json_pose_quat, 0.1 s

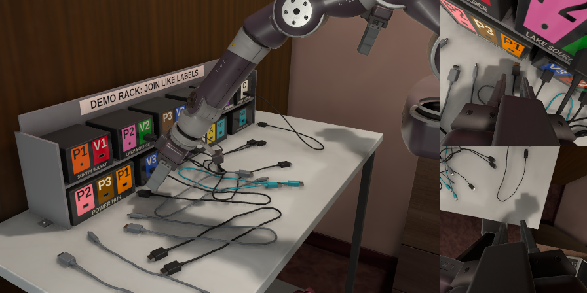R 333 -299 293, 27 11 -96, 35 -94 -1, 29. L 622 302 47, 50 17 -85, 33 -95 0, 32. Base. Camera 38 977 490, 48 -79 -38, -85 -52 1
{"right": {"position": [0.333, -0.299, 0.293], "rotation": [0.030, -0.974, -0.173, -0.143], "gripper": 0.029}, "left": {"position": [0.622, 0.302, 0.047], "rotation": [0.045, -0.948, -0.159, -0.271], "gripper": 0.032}, "base": [0.000, 0.000, 0.000]}

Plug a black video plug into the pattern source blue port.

{"left": {"position": [0.622, 0.301, 0.047], "rotation": [0.046, -0.948, -0.160, -0.272]}}
